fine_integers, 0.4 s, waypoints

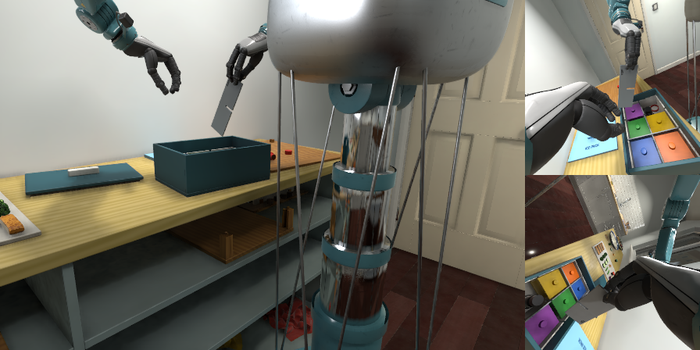R 392 66 1074, 37 27 -89, -28 94 17, 0, tips 16 42 124, 24 54 125, 7 53 125. L 445 236 1048, -24 -24 -94, -35 93 -15, 14, tips 16 -32 125, 24 -61 125, 6 -61 125. Base. Camera -415 565 1068, 78 -57 -27, -59 -81 2
39185,6580,107442,-3381,26812,3201,0,1559,4186,12364,2392,5351,12548,667,5330,12487,44473,23553,104831,4769,-28086,2918,1389,1562,-3207,12454,2379,-6094,12491,611,-6098,12522,0,0,0

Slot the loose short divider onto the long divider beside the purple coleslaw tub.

36587,4695,106407,-4517,23790,3739,0,2409,8765,8921,1669,2657,11031,350,2911,10866,44400,21863,105147,5012,-27864,2983,1403,1539,-3166,12444,2375,-6167,12500,598,-6039,12513,-2,3,0
